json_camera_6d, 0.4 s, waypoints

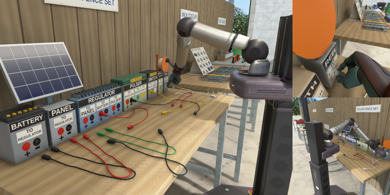R 165 -97 1680, -49 71 50, 50 -24 83, 1, tips 13 35 124, 18 58 126, 7 45 62, -10 43 56, -22 41 51. Base. Camera 425, 0 -96 -27
{"arm": {"position": [0.165, -0.097, 1.680], "rotation": [-0.714, -0.659, 0.237, 0.498, -0.238, 0.834], "gripper": 0.001, "thumb": [0.013, 0.035, 0.124], "index": [0.018, 0.058, 0.126], "middle": [0.007, 0.045, 0.062], "ring": [-0.010, 0.043, 0.056], "little": [-0.022, 0.041, 0.051]}, "base": [0.000, 0.000, 0.000]}

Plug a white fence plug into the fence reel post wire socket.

{"arm": {"position": [0.154, -0.098, 1.682], "rotation": [-0.714, -0.661, 0.230, 0.490, -0.238, 0.839], "gripper": 0.000, "thumb": [0.021, 0.062, 0.113], "index": [0.021, 0.029, 0.112], "middle": [0.007, 0.045, 0.063], "ring": [-0.011, 0.043, 0.056], "little": [-0.021, 0.041, 0.052]}, "base": [0.001, 0.001, 0.001]}
